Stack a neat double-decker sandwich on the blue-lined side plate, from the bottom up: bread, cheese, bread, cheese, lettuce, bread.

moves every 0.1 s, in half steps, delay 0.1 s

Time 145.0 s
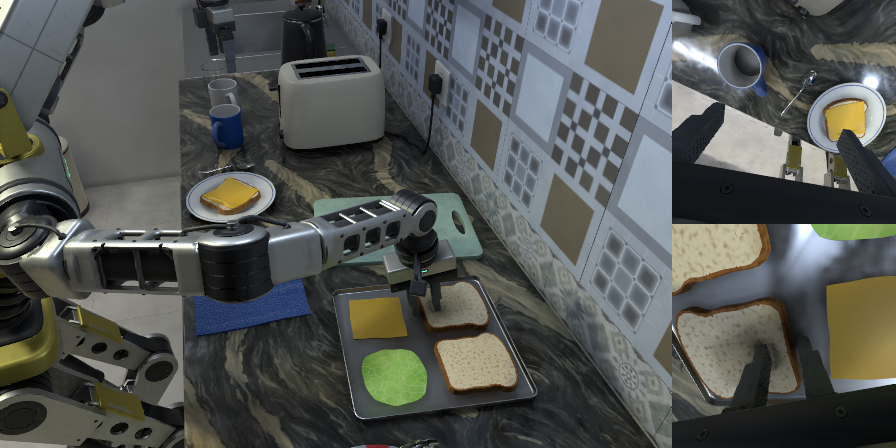C537 R538676418519598502403519487027e469610376 L435616553500600500548500412110e365579548

hold
hold
hold
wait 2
R506472501
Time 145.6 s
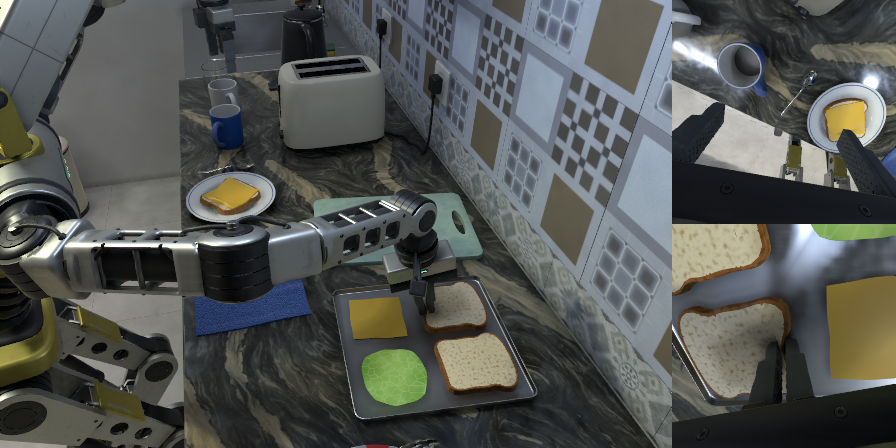C537 R538676418519598502403519487006e469610376 L435616553500600500548500412110e365579548

R514440502501500498500
R516412503501500494497
R512400503501498492500e491454505
R503396512501498492505
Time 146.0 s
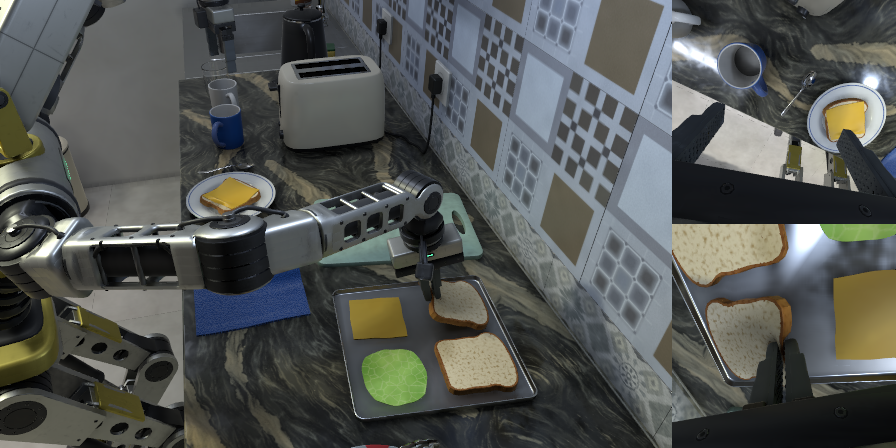C537 R540665418521598503403521487002e469606377 L435616553500600500548500412110e365579548

R496422514
R497466507501500498497
hold
R500500500500500500505
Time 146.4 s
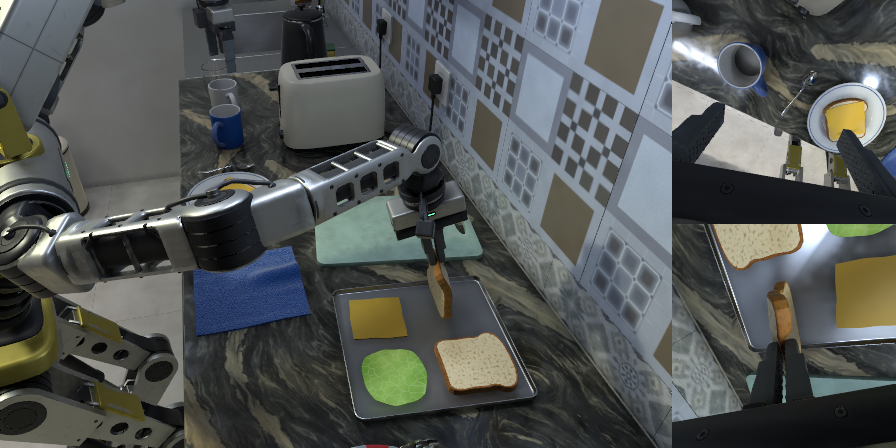C537 R540649420524597504404525486002e467599378 L435616553500600500548500412110e365579548

R500500500500500500505
hold
R500500500
R484490515500496500500
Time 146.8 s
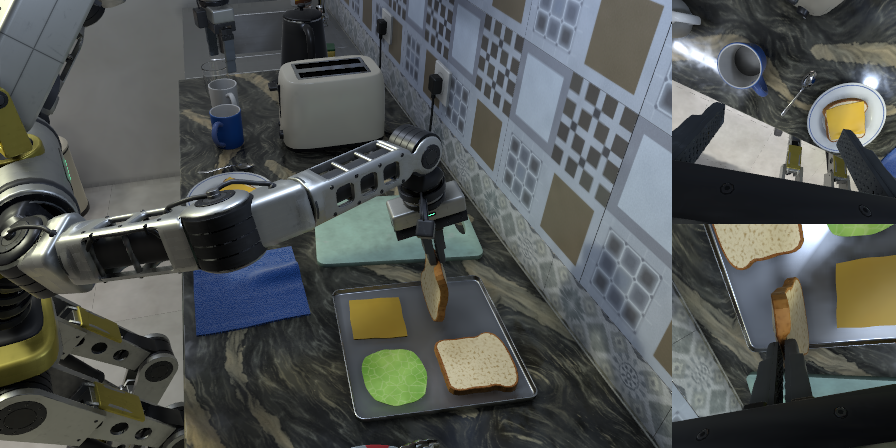C537 R540649420524597504404525486004e467599378 L435616553500600500548500412110e365579548

R463476534501490498500
R443472553499486497500
R429476564499484497500
R421488572500482500500
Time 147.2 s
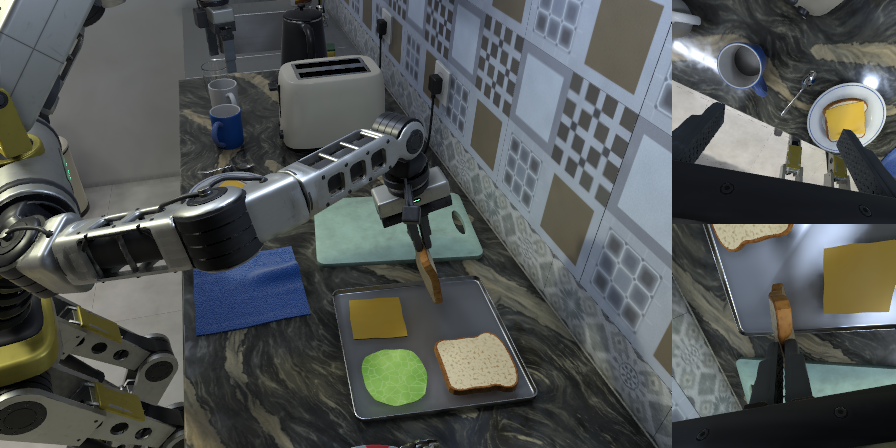C537 R533645427525597505406526480004e466596376 L435616553500600500548500412110e365579548

R418496575500482500500
R418500575500482500500e497482516
R418502575501482503500e495480520
R418504575501480503500
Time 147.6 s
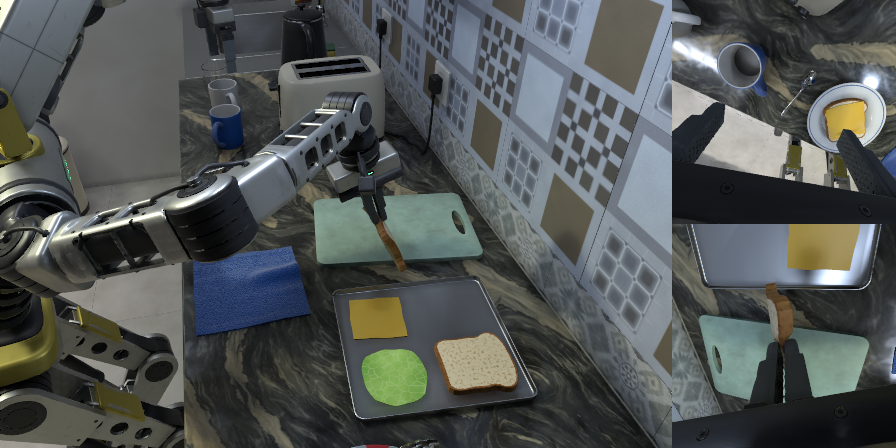C537 R516644443525596508409527467004e464592377 L435616553500600500548500412110e365579548

R418502575500480500500
R419502573500482500500
R419502573500482500500
R418502575499482502500e497484551
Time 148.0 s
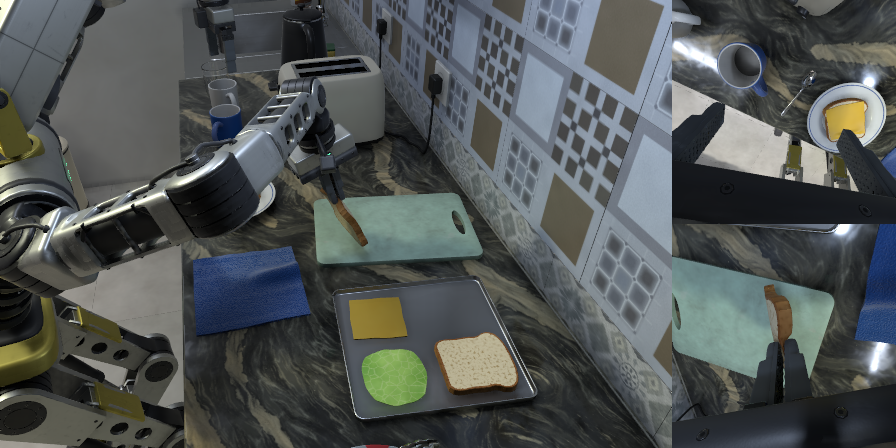C537 R498644459524596512415526455004e464589384 L435616553500600500548500412110e365579548

R418502575501482503500e492482556
R418502575502482501500
R419502573500482500500
R419500573500480500500
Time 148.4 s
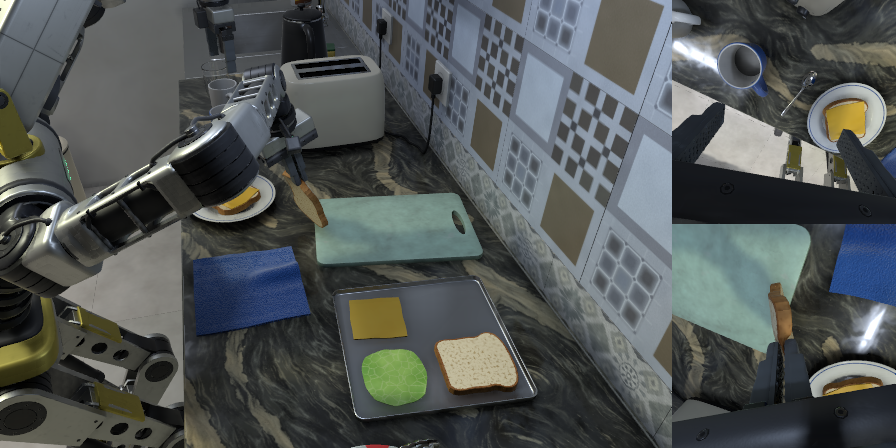C537 R477645478521597515423526442004e462585400 L435616553500600500548500412110e365579548

R419502573500480500500
R418502575502482501500
R418502575502482501500e474492572
R423500568500484500500
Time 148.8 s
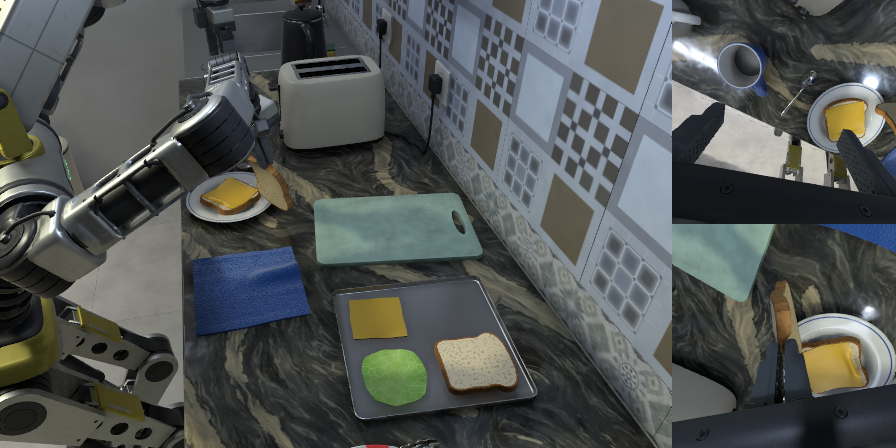C537 R461645492519597518431526433004e460584411 L435616553500600500548500412110e365579548

R431500561500484500500
R444502551502486501500
R456502539502490501500
R472500523500494500500
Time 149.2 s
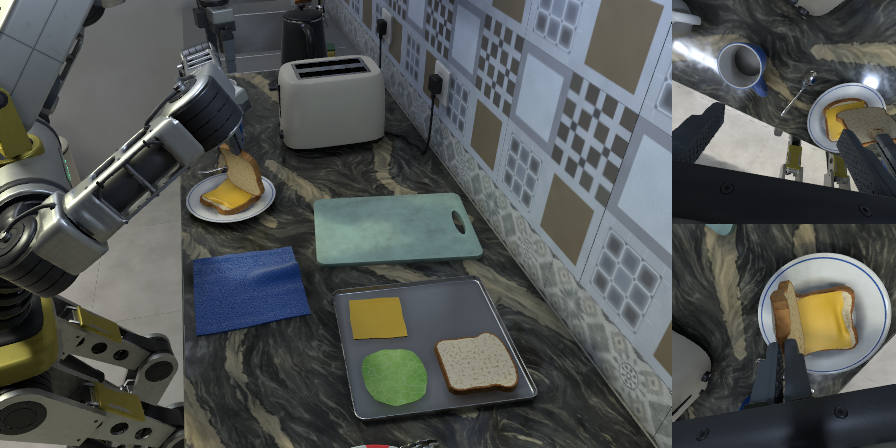C537 R446645506516597520439526425004e453584425 L435616553500600500548500412110e365579548

R490500508
hold
hold
hold
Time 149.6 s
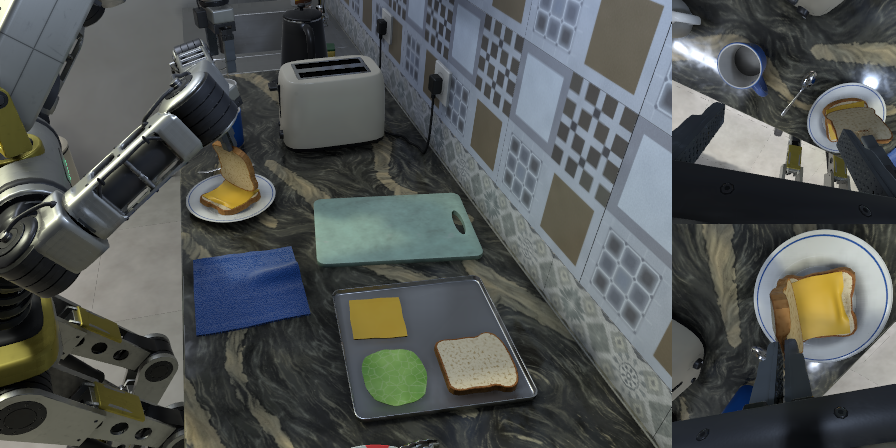C537 R442645509516597520441526423004e452584428 L435616553500600500548500412110e365579548

hold
hold
hold
hold
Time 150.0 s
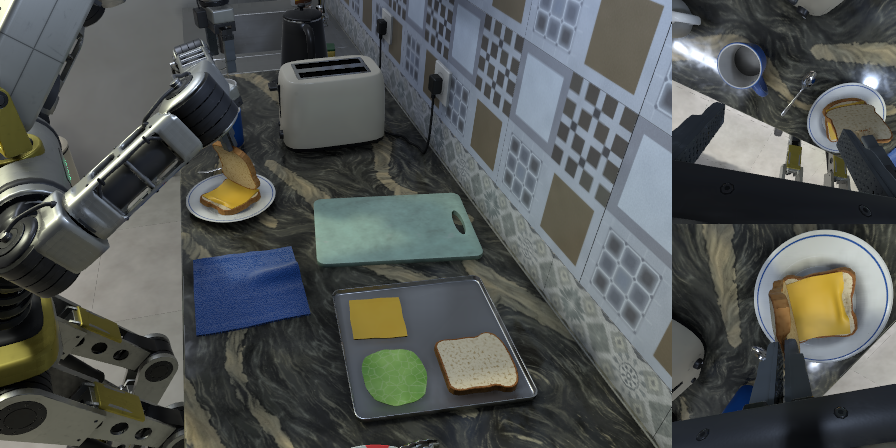C537 R442645509516597520441526423004e452584428 L435616553500600500548500412110e365579548

hold
hold
R495520491505500498500
R487540481510500493500
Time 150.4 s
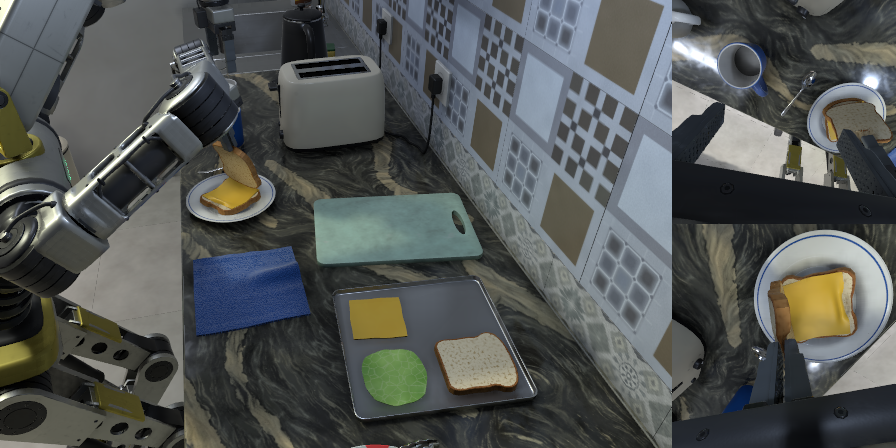C537 R442645509516597520441526423004e452584428 L435616553500600500548500412110e365579548

R479548473510500492500
R476548470510500493500
R475550469510500493500
R476548470507500494500e498492495
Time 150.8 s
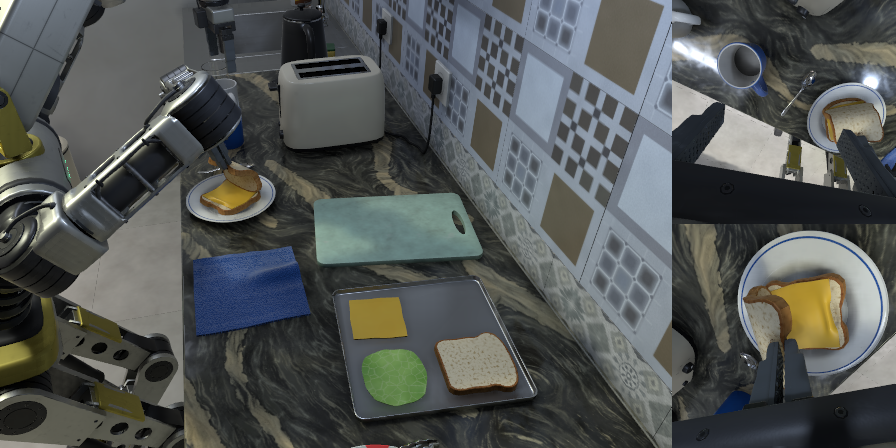C537 R438655504521594527443534426004e454584424 L435616553500600500548500412110e365579548

R478548470503500497500
R479550473
R485542480
R489530486497500501500
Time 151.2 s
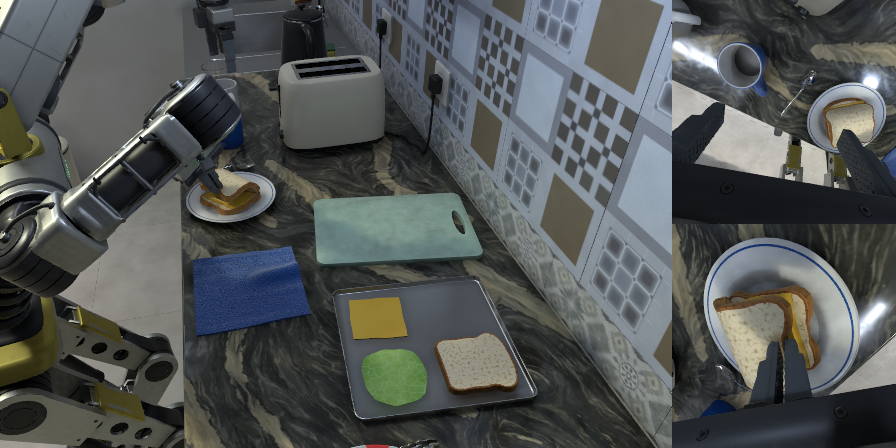C537 R433666497524592531444539427004e454584424 L435616553500600500548500412110e365579548

R494516493
R499504497499500502513
R499496497
R497490497
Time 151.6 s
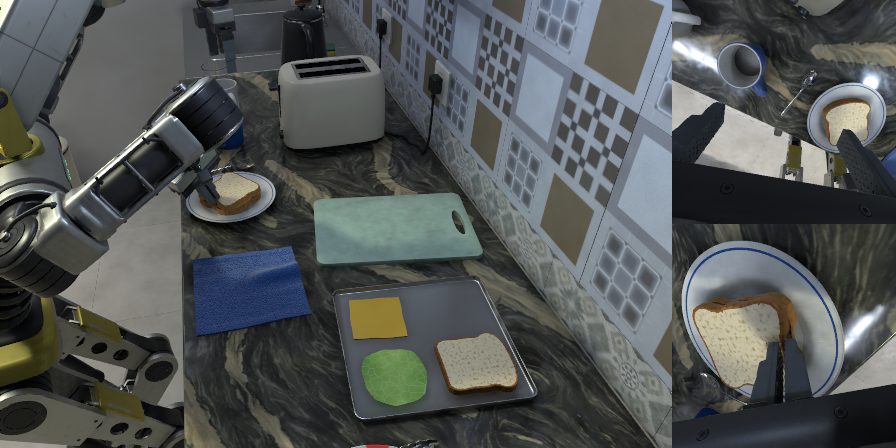C537 R432670495523593530443538427012e454585425 L435616553500600500548500412110e365579548

hold
hold
hold
hold
hold
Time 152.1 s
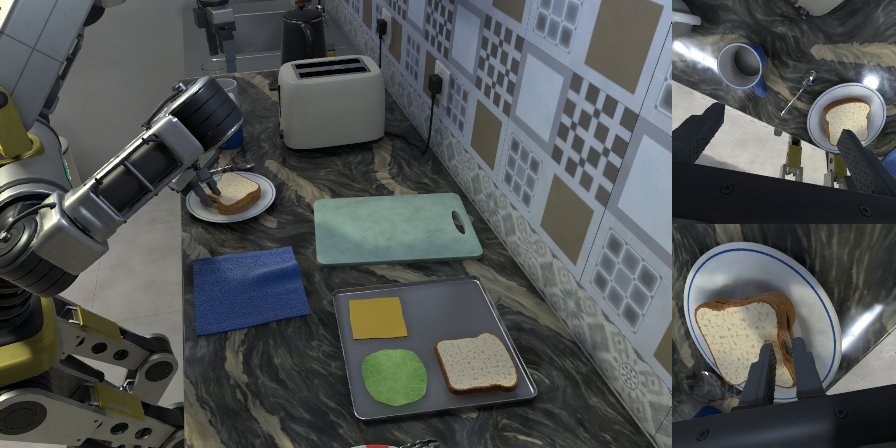C537 R432669495523593530443537426017e454584425 L435616553500600500548500412110e365579548

R496464489499508502508
R497432477498516505500
R522436457497522507500
R550458437494524508500e517482424
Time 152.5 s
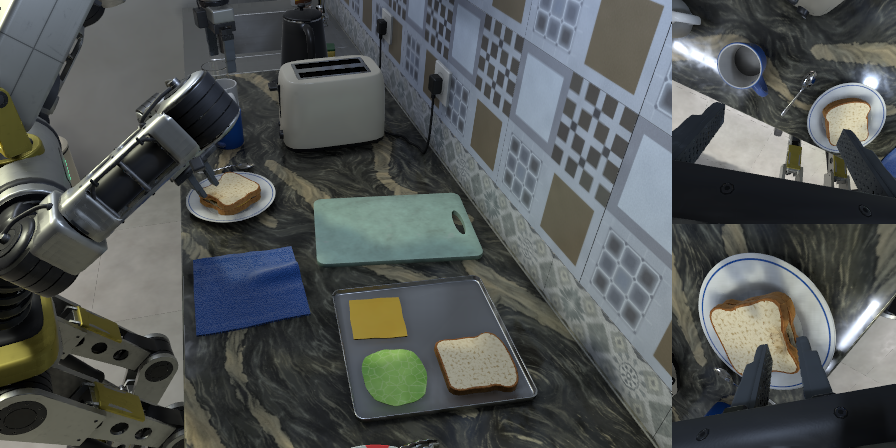C537 R432659491522594527437535431025e454581421 L435616553500600500548500412110e365579548

R571482427494524508500e525496412
R579498424496522509500e528510409
R582504425497522507500
R582506425495522506500
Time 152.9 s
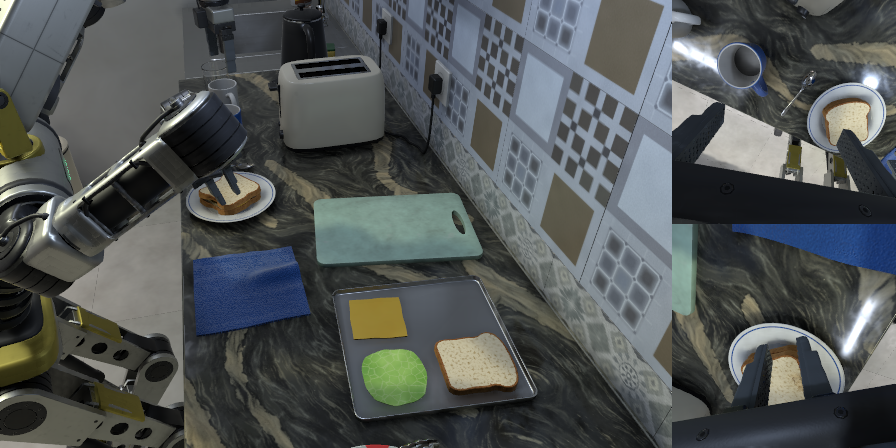C537 R448656475520596520423528443025e459580402 L435616553500600500548500412110e365579548

R580508425494520508500
R581506423494520508500
R583504424495522506500e501520426
R582504425495522506500e496518432
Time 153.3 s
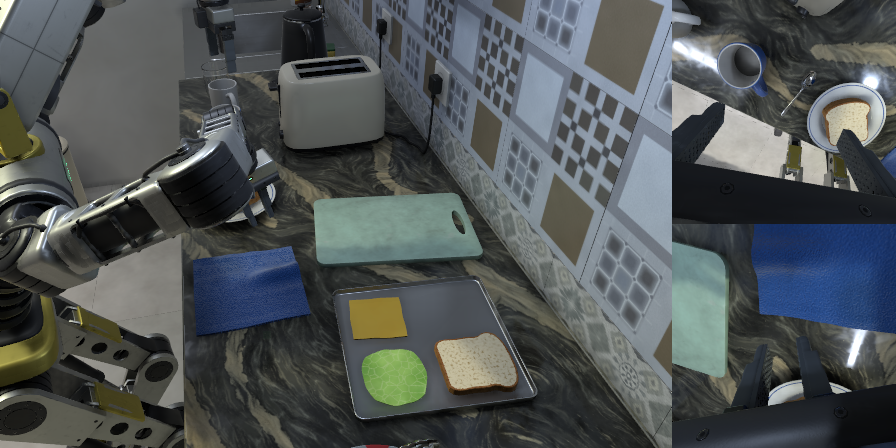C537 R466657458517598514414521455025e462586383 L435616553500600500548500412110e365579548

R580504426495522506500
R580506425495522506500
R582506425495522506500
R582506425495522506500
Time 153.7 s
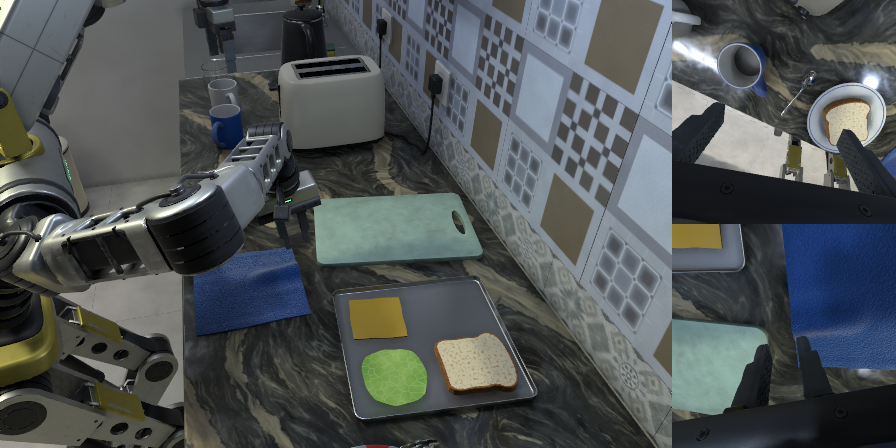C537 R483658442513599508406515469025e462591369 L435616553500600500548500412110e365579548

R580512426497522507500
R577518427497522507500
R569528435495520506500
R558538445496518505500
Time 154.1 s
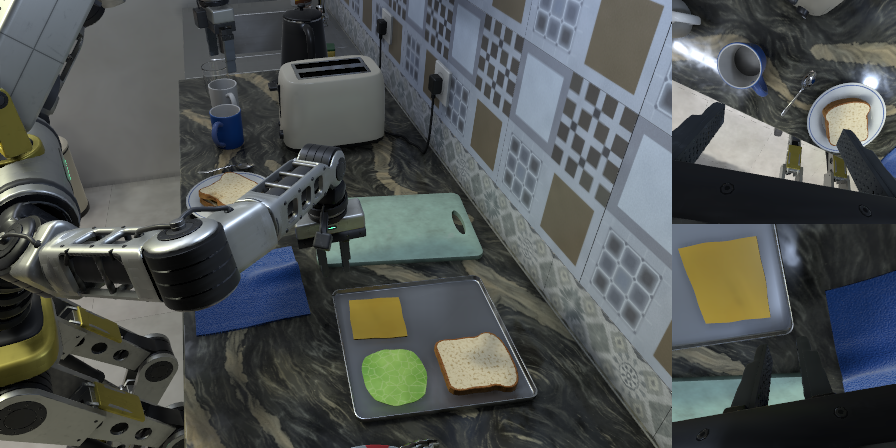C537 R501662425508600503401509485025e461597361 L435616553500600500548500412110e365579548

R543540458497514503500
R529534469497510503500
R516518485497506501500
hold
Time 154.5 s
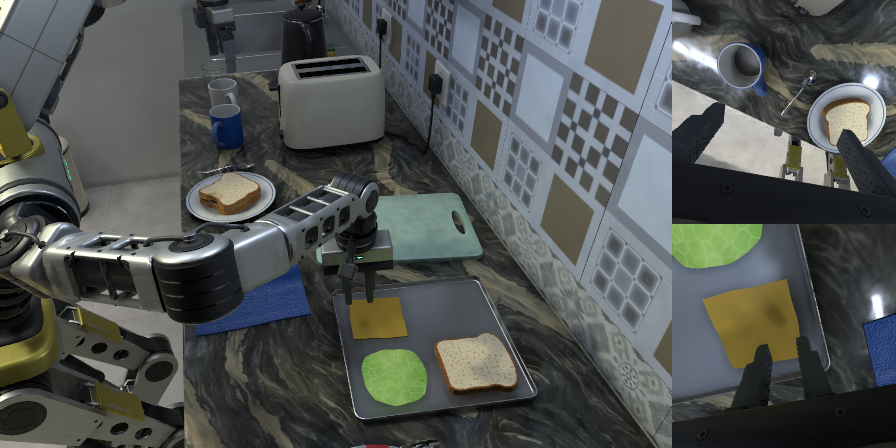C537 R509670417505600500400505494025e462602361 L435616553500600500548500412110e365579548

hold
hold
R500500500
R498504499
R493518490502498501500
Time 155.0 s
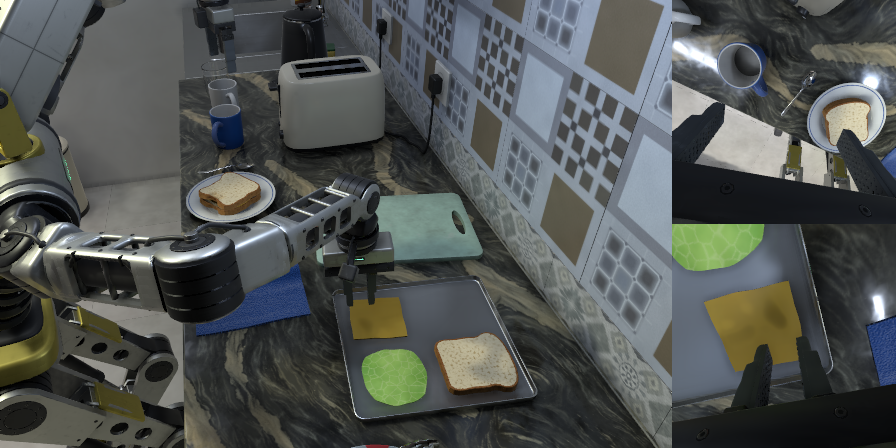C537 R509670417505600500400505495025e462602361 L435616553500600500548500412110e365579548

R488534483e497526479
R491536487500498500500e498528481
R495528491e500520491
R499516497e500512496
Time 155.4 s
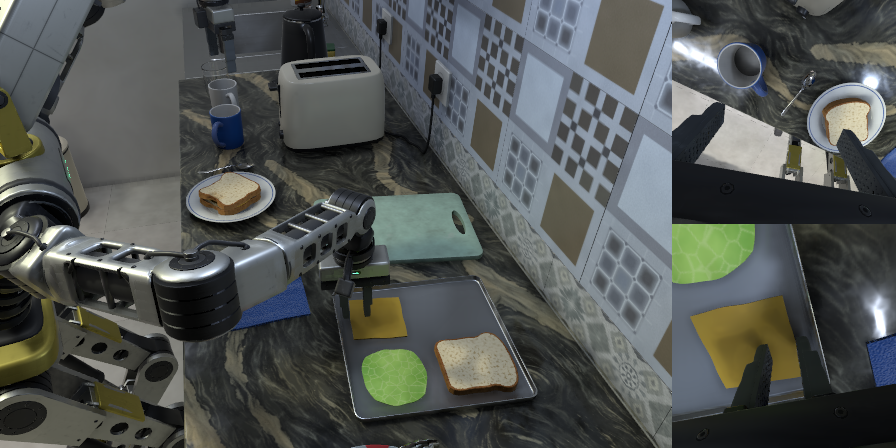C537 R507676414505600500400505493025e462607357 L435616553500600500548500412110e365579548

R498508499
hold
R500504500
R500504500500500500481
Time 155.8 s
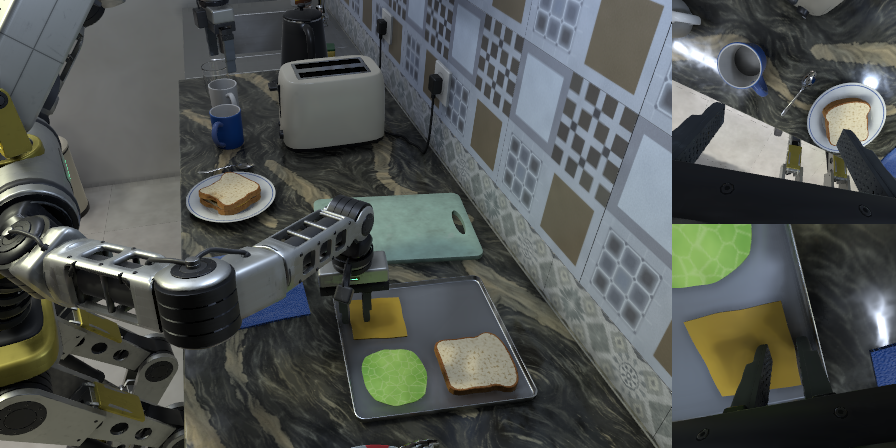C537 R507677414506600500400506493025e462608357 L435616553500600500548500412110e365579548

hold
hold
hold
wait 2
R506474501501498498497
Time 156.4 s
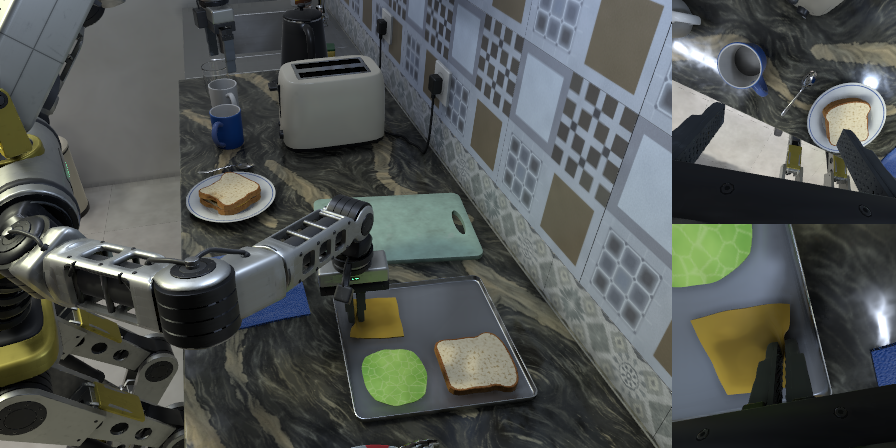C537 R507677414506600501400506493005e462608357 L435616553500600500548500412110e365579548

R515440500501498494500
R519410502500500485500
R514400504501500478500
R499402522502496477500e485466493
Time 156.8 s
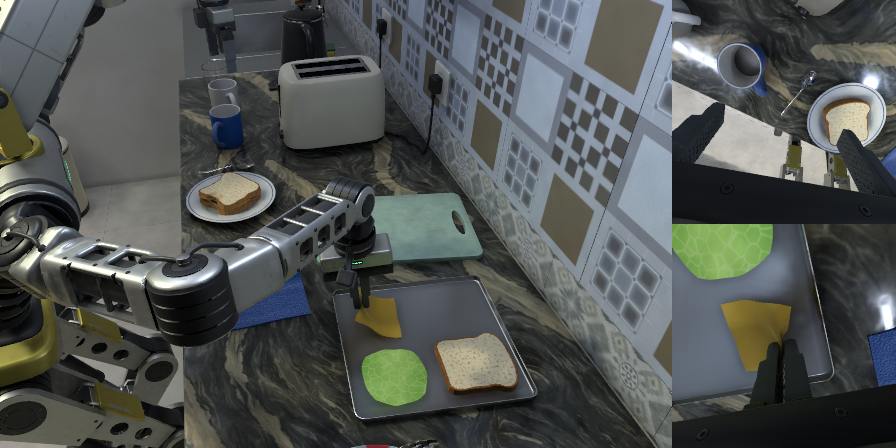C537 R510666414512599501401512493004e460605356 L435616553500600500548500412110e365579548

R481416542503490479504e490464502
R461448566502484486500e500472515
R445480583501480492500e509480528
R439498591502478495500e513480539
